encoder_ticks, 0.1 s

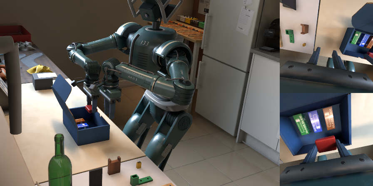R joints 75 15 -87 104 -103 93 -90, 369 8 872, -1 -1 -100, -2 -100 1, 59. L joints 78 63 -71 118 89 -100 53, 396 271 962, 0 0 -100, -1 -100 0, 40. Torso joints 372. Base. Camera 954 1457 1602, -47 -80 -38, -87 48 6
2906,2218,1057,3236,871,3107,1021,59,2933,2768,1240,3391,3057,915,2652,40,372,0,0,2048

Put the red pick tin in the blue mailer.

2847,2201,1001,3185,798,3038,1008,51,2932,2769,1241,3391,3057,916,2651,40,372,0,0,2048
